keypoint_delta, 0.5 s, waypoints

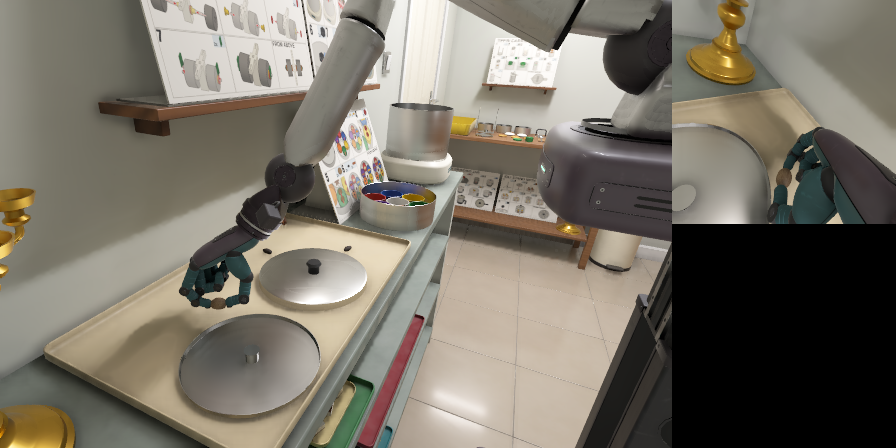R -171 370 498, 2 99 -17, -99 0 -11, 10, tips 17 28 107, 18 63 108, 7 44 67, -10 41 60, -21 41 54. Base. Camera 400, 2 40 92, 100 -4 0

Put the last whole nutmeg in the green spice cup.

R594484607504501506516501495t500503499i500496499m500500498r500501498l500500499 B500500500
